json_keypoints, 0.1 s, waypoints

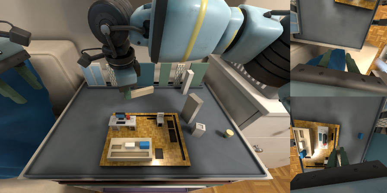R 480 61 144, 9 1 -100, 94 33 9, 11. L 435 321 197, 1 -1 -100, -100 5 -1, 45. Base. Head 0 45. Camera 223 0 391, 71 0 -71, 0 -100 0
{"right": {"points": [469.4, 59.2, 263.9, 465.4, 55.5, 143.0, 494.8, 66.0, 145.8]}, "left": {"points": [433.8, 321.6, 316.7, 402.5, 322.5, 196.3, 467.5, 319.0, 197.0]}, "base": [0.0, 0.0, 0.000], "head": [0.000, 0.787]}

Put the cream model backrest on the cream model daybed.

{"right": {"points": [404.6, 68.7, 263.4, 405.5, 66.6, 142.5, 433.8, 73.0, 146.1]}, "left": {"points": [433.4, 322.2, 316.1, 402.3, 322.6, 195.7, 467.3, 319.1, 196.6]}, "base": [-0.3, 0.0, 0.000], "head": [0.000, 0.776]}
